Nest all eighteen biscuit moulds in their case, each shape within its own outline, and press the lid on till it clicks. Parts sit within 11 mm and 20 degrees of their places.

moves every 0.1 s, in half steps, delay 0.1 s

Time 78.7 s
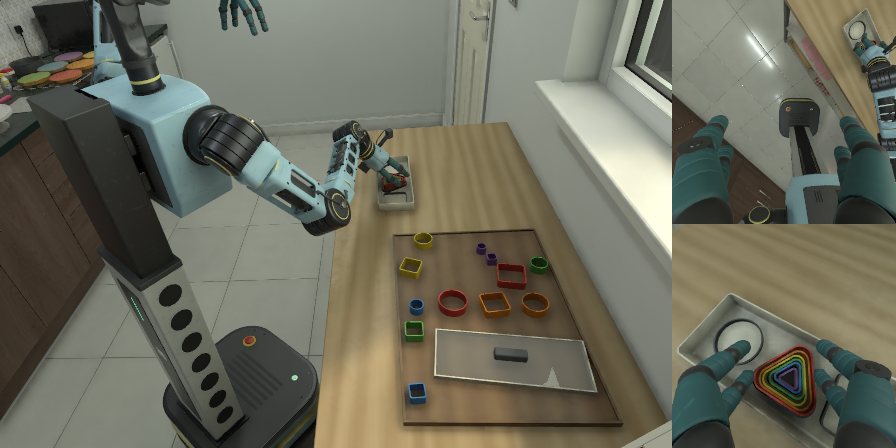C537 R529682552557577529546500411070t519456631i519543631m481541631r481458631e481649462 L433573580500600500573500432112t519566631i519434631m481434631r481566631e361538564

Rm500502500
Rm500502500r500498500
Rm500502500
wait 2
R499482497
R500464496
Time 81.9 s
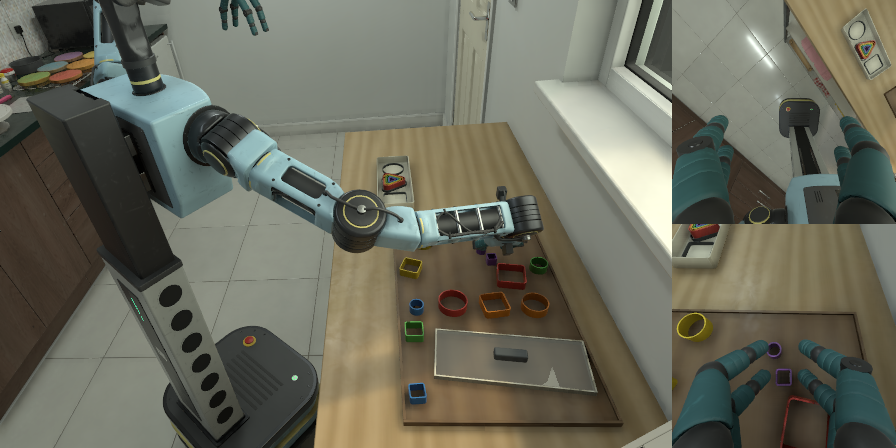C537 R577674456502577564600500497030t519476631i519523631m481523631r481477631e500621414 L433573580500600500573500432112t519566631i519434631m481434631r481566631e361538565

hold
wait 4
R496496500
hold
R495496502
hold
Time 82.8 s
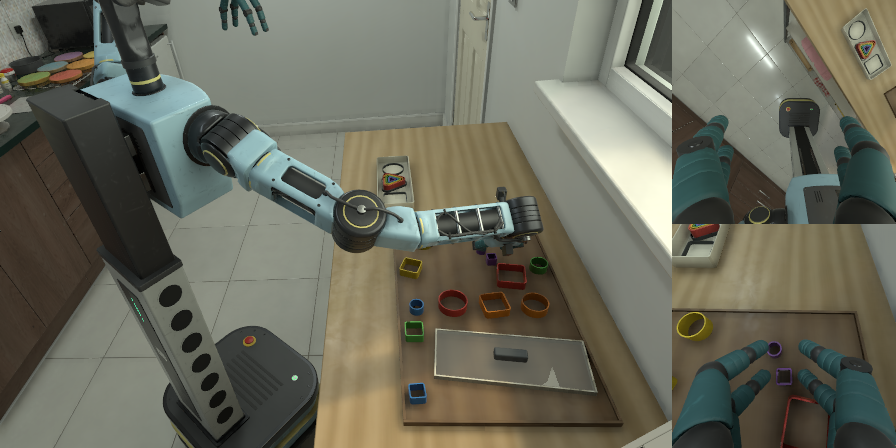C537 R577674456502577564600500497030t519476631i519523631m481523631r481477631e500621414 L433573580500600500573500432112t519566631i519434631m481434631r481566631e361538565

hold
hold
R498506499
R497518501
R497528501
R496534500t500504500i500497500m500497500r500503500
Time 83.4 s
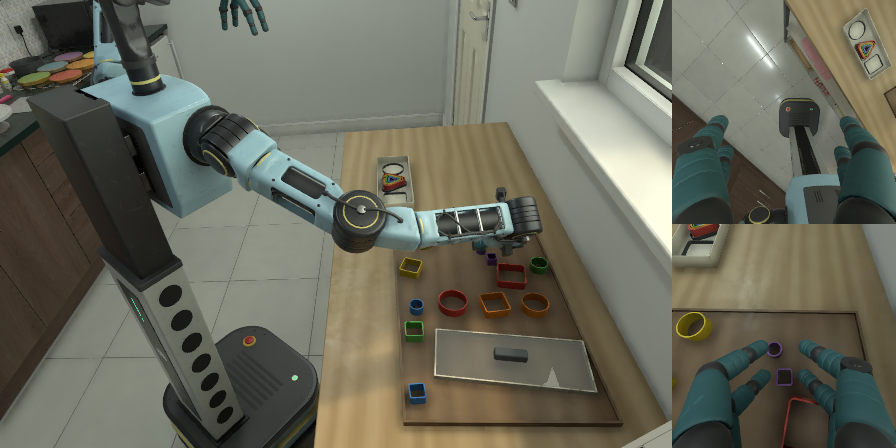C537 R577676457502577564600500497030t519476631i519523631m481523631r481477631e500622415 L433573580500600500573500432112t519566631i519434631m481434631r481566631e361538565

R496532500t500508498i500487496m500487496r500513496
R496524500t500503500i500497500m500497500r500503500
R496516500t500509497i500485495m500485495r500515495
Rt500498502i500504502m500504502r500496502
Rt500497502r500496502
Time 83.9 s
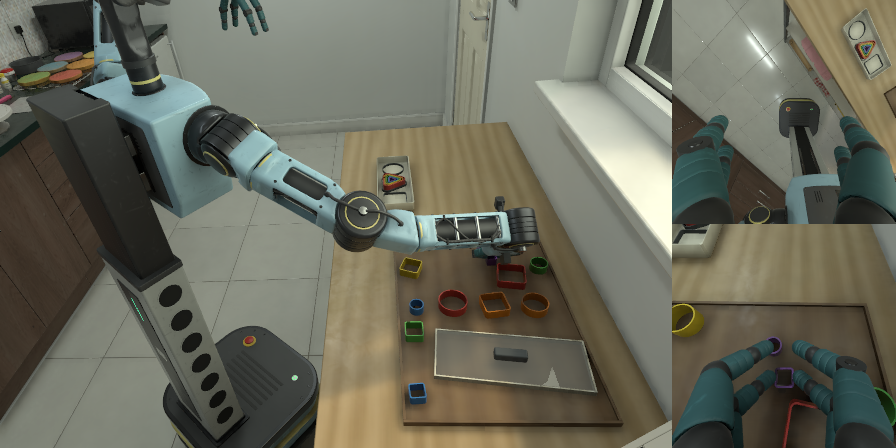C537 R576681457502576564600500497012t519485629i519512629m481517630r481484630e500623417 L433573580500600500573500432112t519566631i519434631m481434631r481566631e361538565

R498504499t500497501i500504502m500502501r500497501
Rt500504498i500494498m500493498r500506498
R498498499t500510497i500486495m500486495r500514495
Rt500499500i500501500m500500501r500500501
Rt500501500i500496499m500493498r500507498
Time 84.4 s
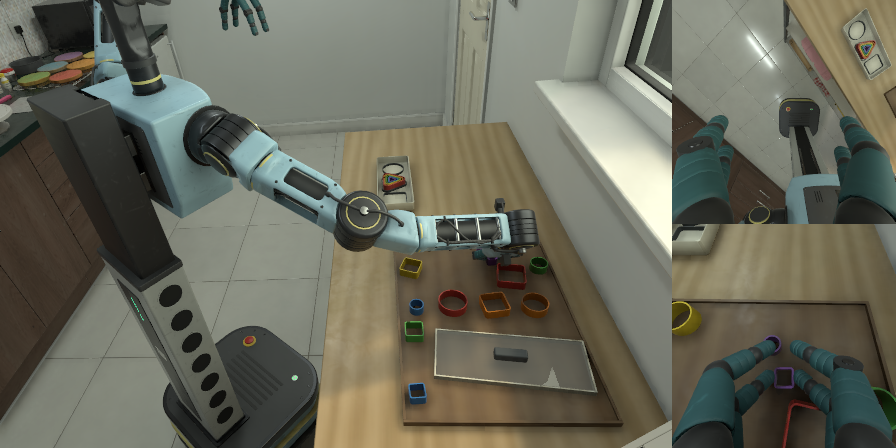C537 R577682457502577564600500497006t519487629i519509628m481517630r481483630e500624417 L433573580500600500573500432112t519566631i519434631m481434631r481566631e361538565

Rt500496502i500508503m500500501r500500501
hold
hold
hold
R496478500
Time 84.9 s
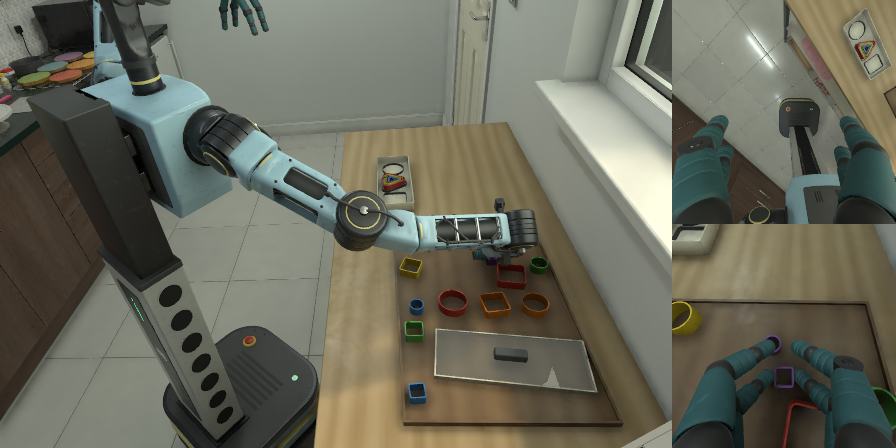C537 R577682457502577564600500497017t519483631i519516631m481518632r481482632e500624417 L433573580500600500573500432112t519566631i519434631m481434631r481566631e361538565

R494458504m500498499r500502499
R483436521
R467426545
R440436584r500502499e470482440
R417454620500500500500m500498499
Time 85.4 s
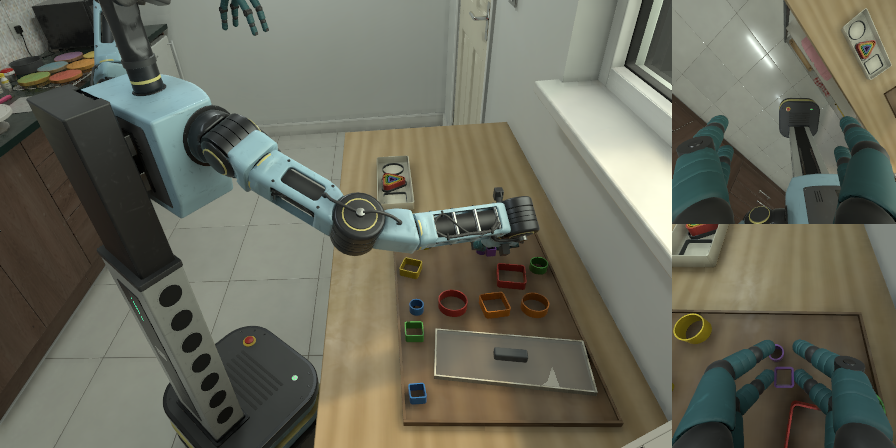C537 R575674459503577564600500496017t519483631i519517631m481518631r481482631e498622412 L433573580500600500573500432112t519566631i519434631m481434631r481566631e361538565

R398474644502500501500r500503499
R391488657
R390494660504502502500m500497500r500503500
R390496660
R390496660
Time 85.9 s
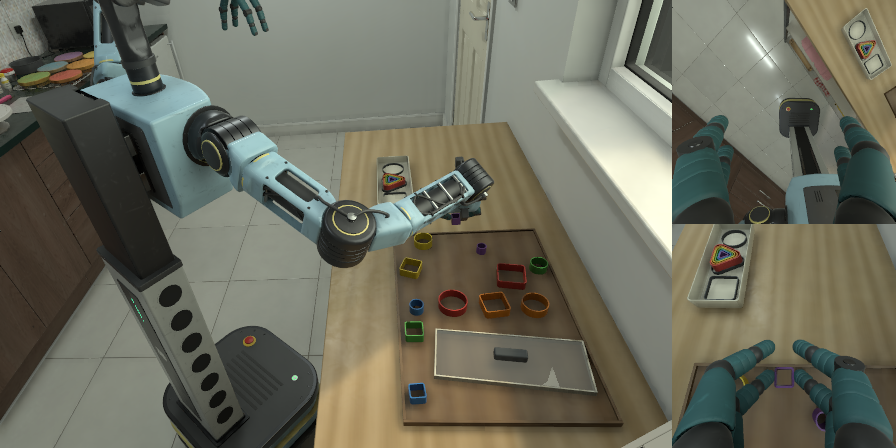C537 R558669485503578563600499496017t519483631i519517631m481518631r481482631e494621405 L433573580500600500573500432112t519566631i519434631m481434631r481566631e361538565

R390496660m500497499
R393498657503502499500r500503499
R400500651
R412510633m500497499
R424518612
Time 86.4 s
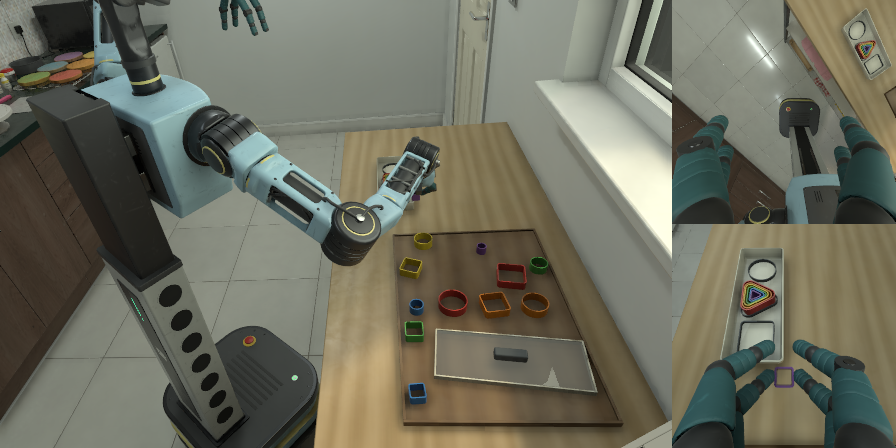C537 R536670518504577563600500494017t519483631i519517631m481518631r481482632e496630418 L433573580500600500573500432112t519566631i519434631m481434631r481566631e361538564

R447530578
R465536548m500496499
R482530523
R492518510
R497508503r500504498
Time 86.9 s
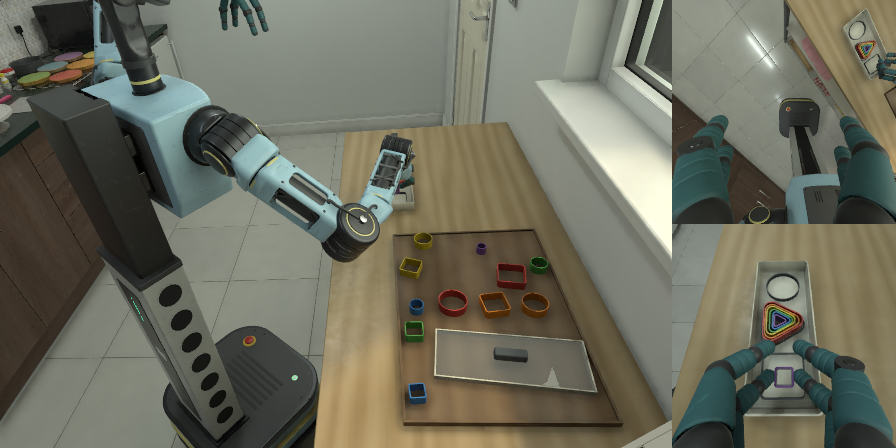C537 R528675530504577564600500494017t519483631i519517631m481518631r481482632e495636425 L433573580500600500573500432112t519566631i519434631m481434631r481566631e361538564

hold
hold
hold
Rm500496498
hold
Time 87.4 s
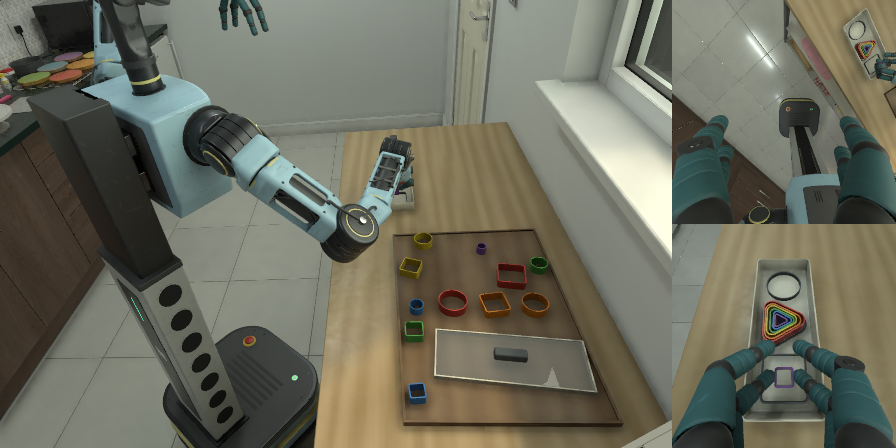C537 R528676531504577564600500494017t519483631i519517631m481518631r481483631e495637425 L433573580500600500573500432112t519566631i519434631m481434631r481566631e361538564

hold
Rr500504499
hold
Rm500496499
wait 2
R500502500
R500504500502500501500
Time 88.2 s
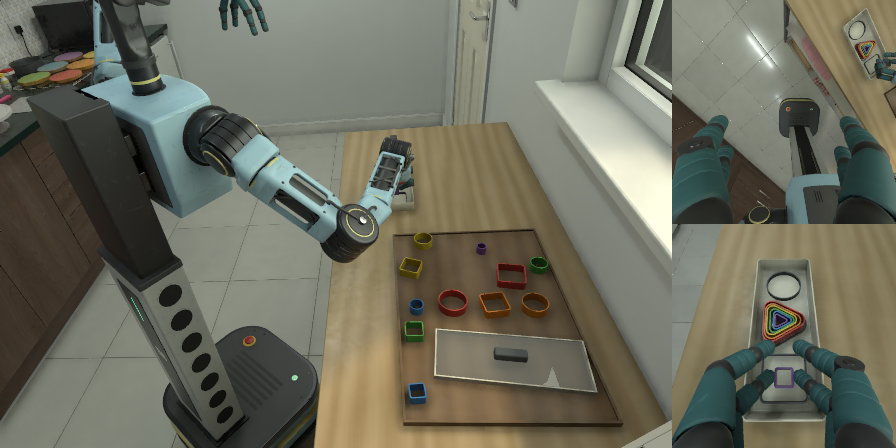C537 R528676531504577564600500494017t519483631i519517631m481517631r481482631e495637425 L433573580500600500573500432112t519566631i519434631m481434631r481566631e361538564

R500508500
R498512499
R498516499
R498520499m500495500r500505500
R498522499
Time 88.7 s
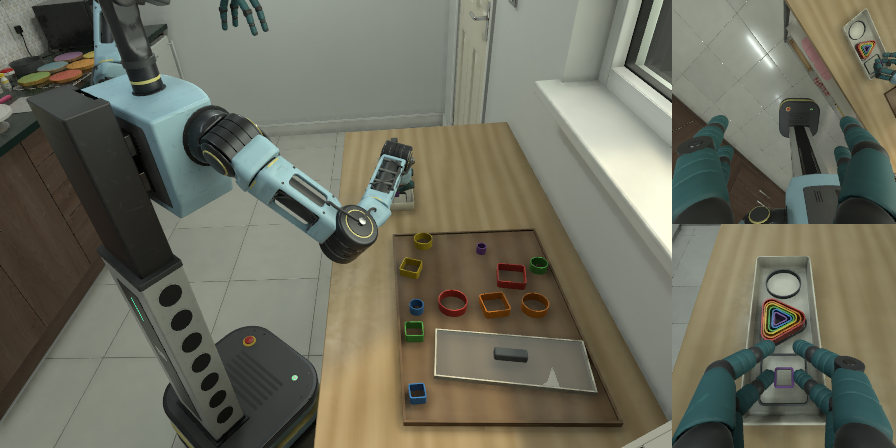C537 R528679531504576564600500494017t519483631i519517631m481517631r481483631e494637425 L433573580500600500573500432112t519566631i519434631m481434631r481566631e361538564

R498522499
R498520499
R498516499t500495500i500505500m500500499r500500499
Rm500501498r500499498
Rm500502498r500498498
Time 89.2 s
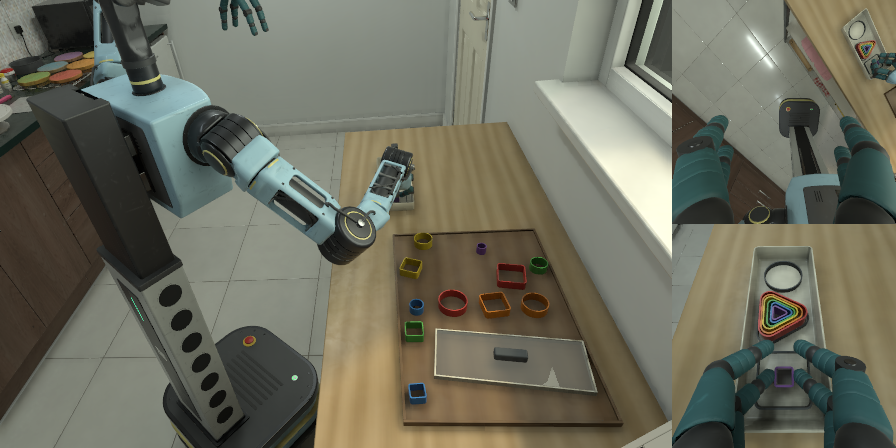C537 R528682531504576564600500494022t519481631i519519631m481518632r481482632e493639426 L433573580500600500573500432112t519566631i519434631m481434631r481566631e361538564

Rm500502499
Rm500503500r500497500
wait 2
R498480499
R498460495
R499438476500504500500
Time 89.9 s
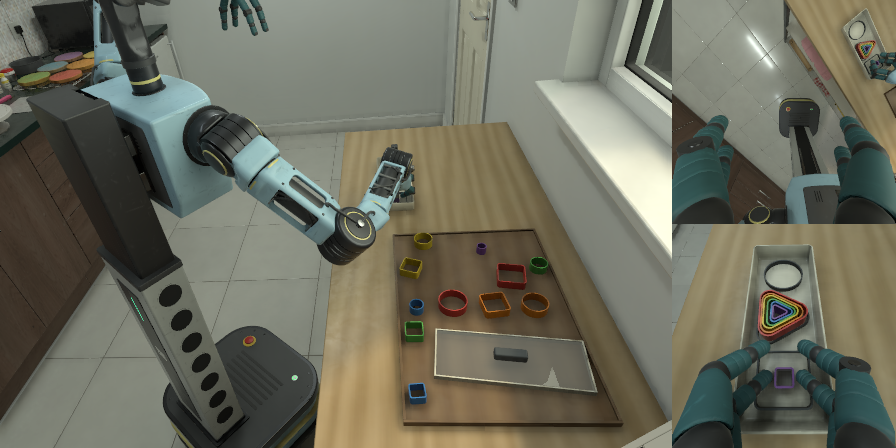C537 R528682531504576565600500494027t519478631i519522631m481521631r481479631e494638426 L433573580500600500573500432112t519566631i519434631m481434631r481566631e361538564

R500432446500510500500
R500444399500520500500
R503462361500528500500t500494500i500506500m500506501r500494501e490398366
R501478349500532500500e485366362
R494488361499530502500r500495500e464396382
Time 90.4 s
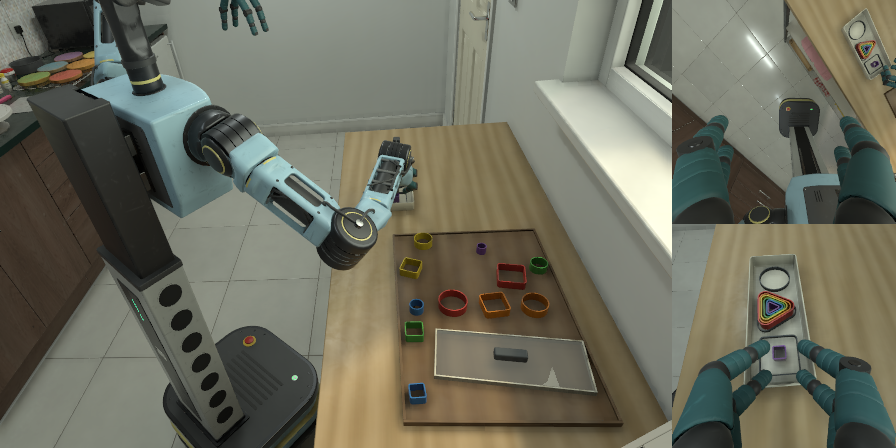C537 R529672518510576564599500484030t519477631i519523631m481522631r481478631e493630412 L433573580500600500573500432112t519566631i519434631m481434631r481566631e361538565

R490494371499530502500e422470406
R492498361499536502500e375528415
R500498336498546499500
R504498314496554498500e309556438
R502498302494556498500e293570472
